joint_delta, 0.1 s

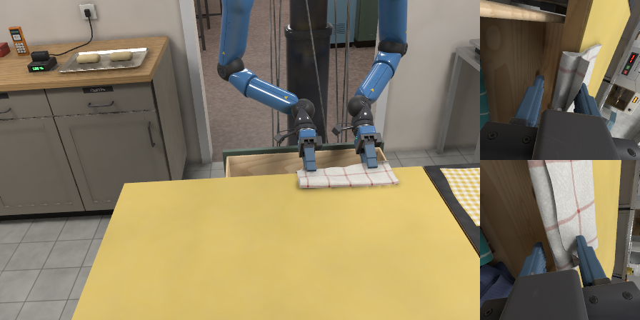R joints -50 -22 102 -59 -51 -13, 406 -56 794, 87 0 -50, 50 0 87, 44. L joints -34 -29 107 -54 -36 157, 406 125 793, 86 -1 -50, 50 0 86, 44. Torso joints 681. Base. Camera 1492 -210 1547, -84 -4 -54, -1 100 -7

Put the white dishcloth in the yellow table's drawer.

R500499505503498496496 L499498505503497496497 B500500500
